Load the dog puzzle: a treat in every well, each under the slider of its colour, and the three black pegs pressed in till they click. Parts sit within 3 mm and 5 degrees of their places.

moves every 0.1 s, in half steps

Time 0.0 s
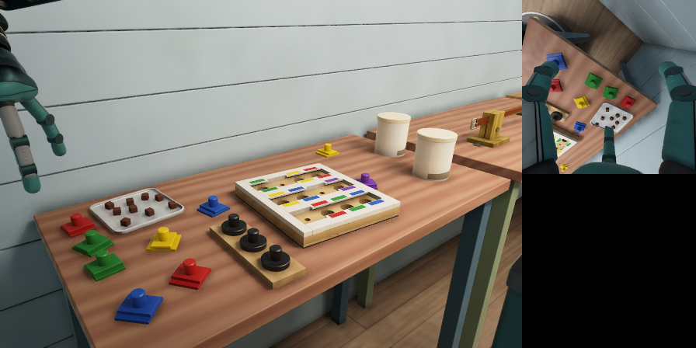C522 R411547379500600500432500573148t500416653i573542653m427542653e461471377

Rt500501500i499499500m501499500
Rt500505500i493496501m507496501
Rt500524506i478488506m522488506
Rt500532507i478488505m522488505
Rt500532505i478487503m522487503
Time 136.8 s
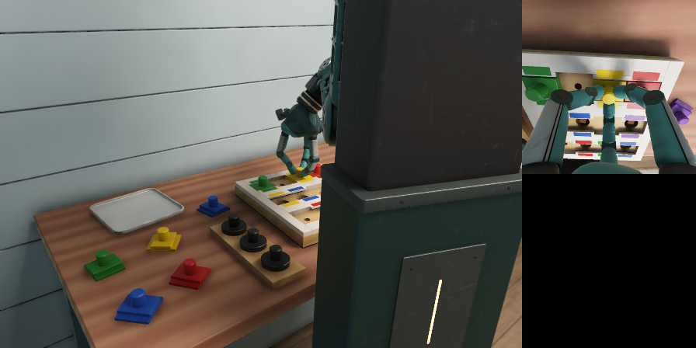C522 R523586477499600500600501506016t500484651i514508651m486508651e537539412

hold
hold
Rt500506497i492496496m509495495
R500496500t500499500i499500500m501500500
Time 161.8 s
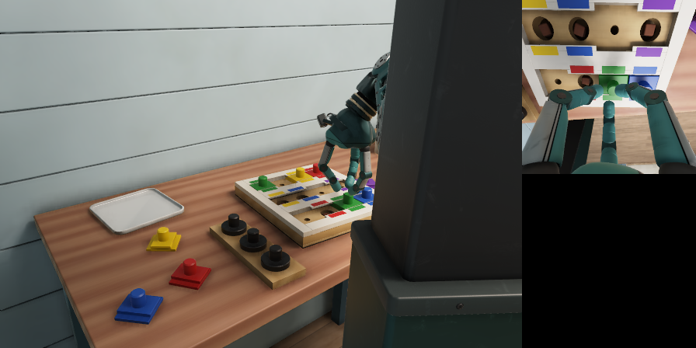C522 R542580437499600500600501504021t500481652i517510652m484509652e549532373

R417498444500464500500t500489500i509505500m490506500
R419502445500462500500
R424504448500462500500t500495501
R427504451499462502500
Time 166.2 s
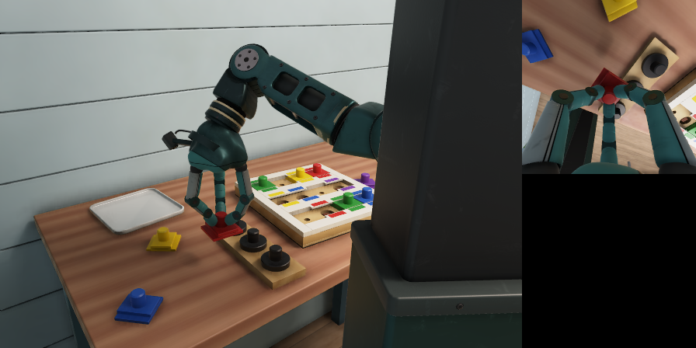C522 R483575396500600500583500556016t500484651i514508651m486508651e547532366

R534502525500538500500
R532502524500538500500
R533502522501538498500
R533502522501538498500
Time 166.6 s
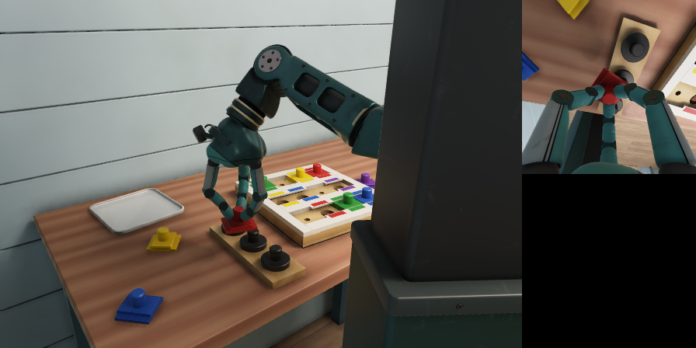C522 R490575402500600499595500530016t500484651i514508651m486508651e552532361

R532502524501538498500
R532502524500538500500
R531500523502538501500
R531502523503538500500
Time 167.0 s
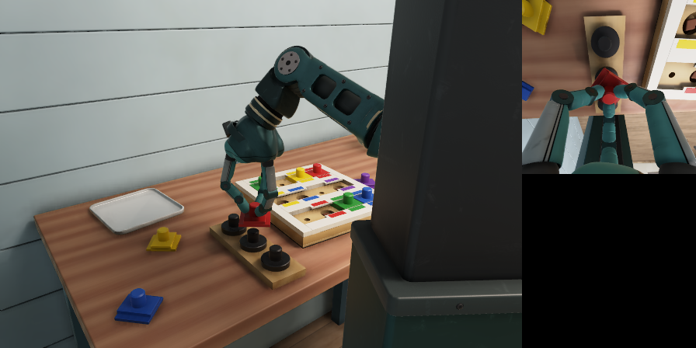C522 R497576407499600499600501501016t500484651i514508651m486508651e555531356

R532502524501538498500
R534502525500538500500
R534502525500540500500
R534502525501540498500
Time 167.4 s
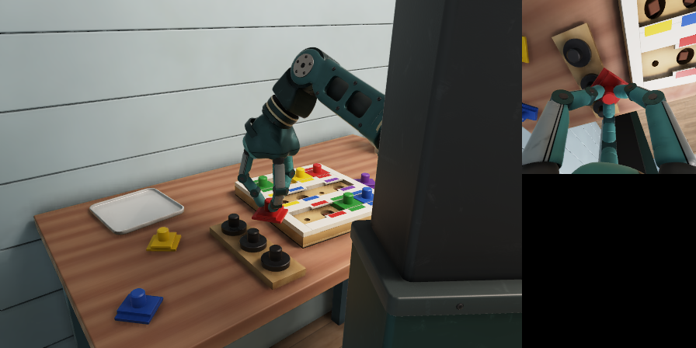C522 R504576412499600500596501472016t500484651i514508651m486508651e556531353

R534500525501538498500
R534502525500538500500
R535504526500538500500
R538504526501538498500
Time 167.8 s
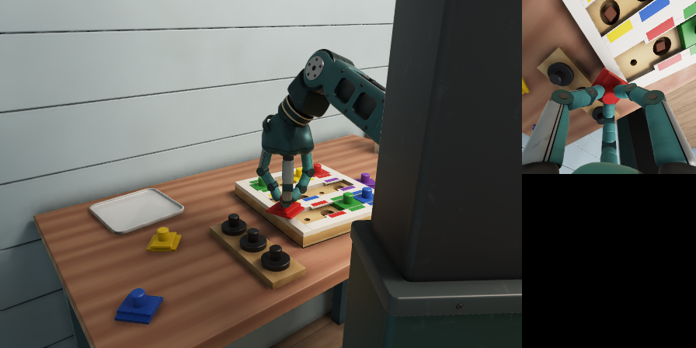C522 R511577418499600500584501446016t500484651i514508651m486508651e555530350

R538506526501538498500
R537510527500538500500
R537514527500536500500
R527518520501530498500
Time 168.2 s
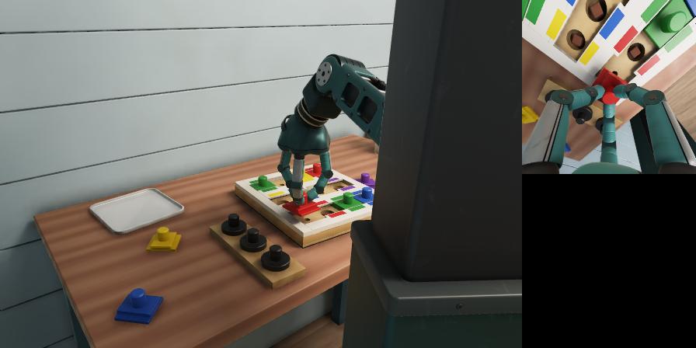C522 R520579424499600500565500424016t500484651i514508651m486508651e554530349

R518520513501522498500
R508512506
hold
hold
R500500500
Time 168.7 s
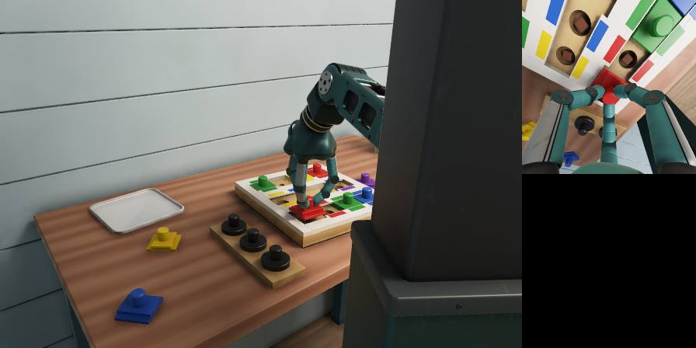C522 R522582425500600500557500418016t500484651i514508651m486508651e553530349

R500504500
R501508498
R501510498
R500510500
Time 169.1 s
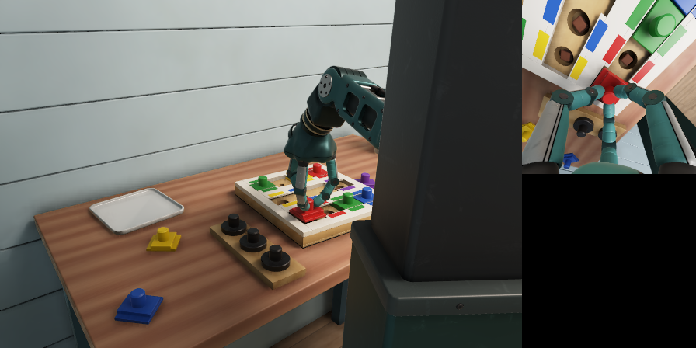C522 R522583425500600500558500418016t500484651i514508651m486508651e553530348

R500510500
R500510500
R500510500
R500508500
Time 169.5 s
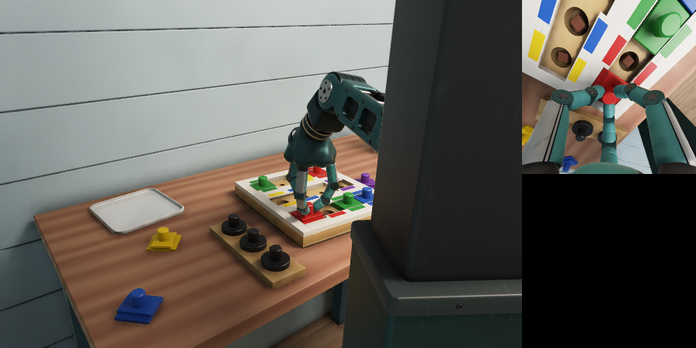C522 R522585425500600500558500418016t500484651i514508651m486508651e553530348

hold
R500502500
hold
hold
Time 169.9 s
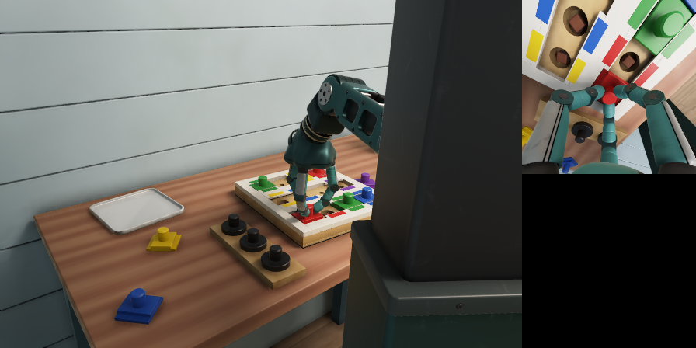C522 R522586425500600500558501418016t500484651i514508651m486508651e553530348

R511500506
R524500515i483490490m516491491
R538500523
R547500527498502499500t500513494i484491491m516492492
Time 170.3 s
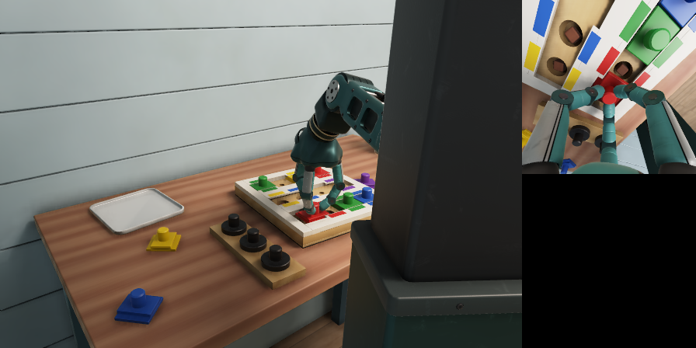C522 R527586428500600500558501418016t500484651i514508651m486508651e551530349

R542500524
R531500518
R516500509t500512495i485492492m515492492
R505500504t500511495i486492492m514493492
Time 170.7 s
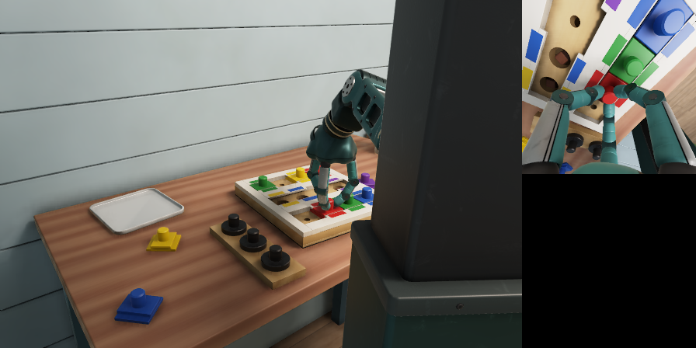C522 R534586432500600500557500418016t500484652i514508651m486508652e549531352

Rt500510495m513493493
Ri488493493m512494493
R500500500t500507497i491495496m509496496
Rt500502499i497498499m503498499
R500494500t500499500i501500500m499500500
R500476500t500499500
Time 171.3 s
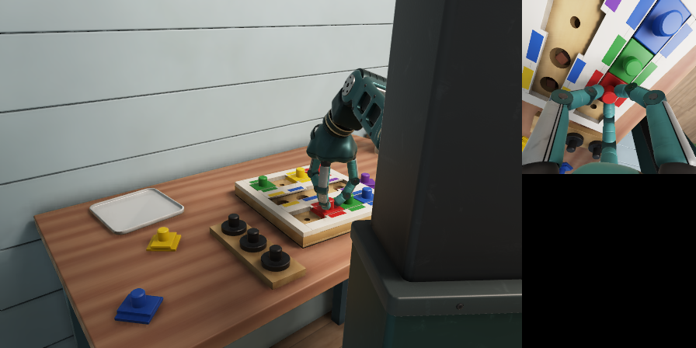C522 R534585432500600499557499418020t500482652i516509652m485509652e549531352

R494460498500496500500t500499500i501501500m499501500
R462458491500484500500t500498500i502501500m498501500
R426470482500472500500t500492500i507504500m493504500
R407488478500464500500t500489500i509505500m490506500
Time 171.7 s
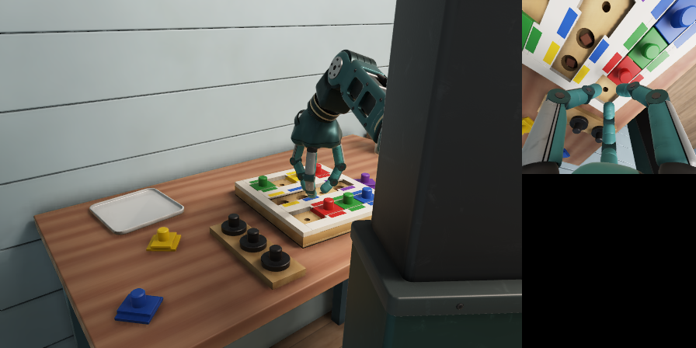C522 R523577430501600500568500427029t500477652i520511652m481511652e550531353

R405502477500462500500
R408510479499462502500i505503501
R413512480499462502500
R415510480499462502500
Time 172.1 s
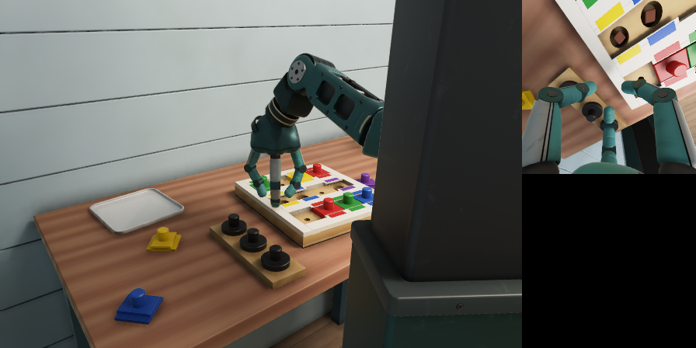C522 R504579425501600500586499449043t500470652i526515652m474515652e551532359

R417510481500464503500
R417510481500464503500
R417510481499462502500
R417508481499462502500
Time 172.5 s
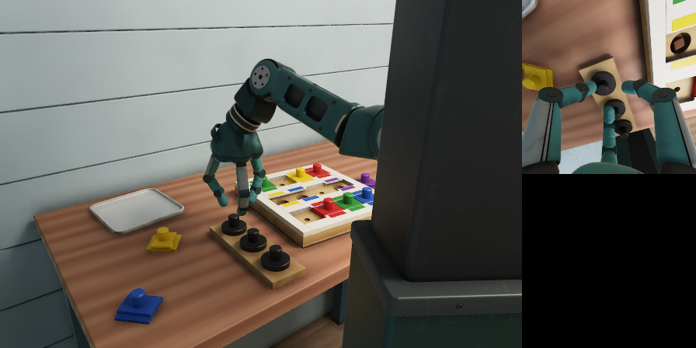C522 R485581420501600500597499475043t500470652i526515653m474515652e547532366

R417510481499462502500
R414510481499462502500
R411510479500464500500
R409512478500464500500
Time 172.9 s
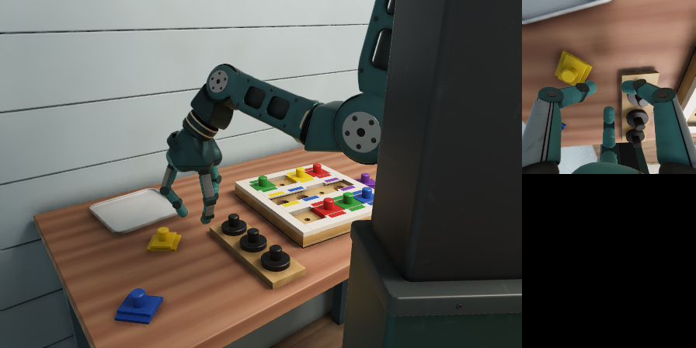C522 R466584416501600501600499503043t500470652i526515653m474515652e537531375

R408514479499464502500
R426514482499472502500
R447516488500482503500
R475510494500492503500
